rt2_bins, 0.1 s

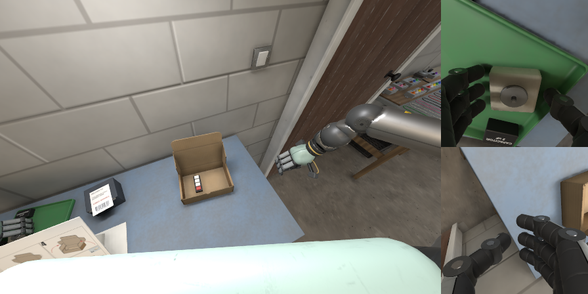R 426 -285 161, 5 38 -92, -2 93 38, 7, tips 0 -13 145, 23 12 146, 0 12 146, -23 12 146. L 253 808 26, 11 6 -99, -55 84 -1, 69, tips 0 44 145, 23 -42 147, 0 -43 147, -23 -43 147. Base. Head -3 52. Camera 128 -2 707, 61 -3 -79, -5 -100 0

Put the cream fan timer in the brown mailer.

0 128 128 128 128 128 128 240 128 128 128 128 128 128 128 128 128 128 128 128 128 128 128 128 128 128 113 128 128 128 128 128 128 128 128 128 128 128 128 128 128 128 128 128
